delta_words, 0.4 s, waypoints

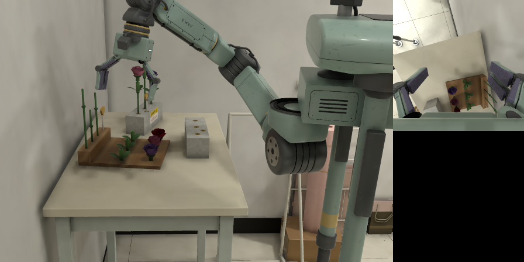R -172 269 1054, -18 97 -15, -96 -14 23, 120. Base. Camera 531, 1 32 95, 100 -2 0

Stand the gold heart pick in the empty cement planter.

R left 29 down 26 away 107 tipnear 5 cw 24 tipleft 3 B500500500
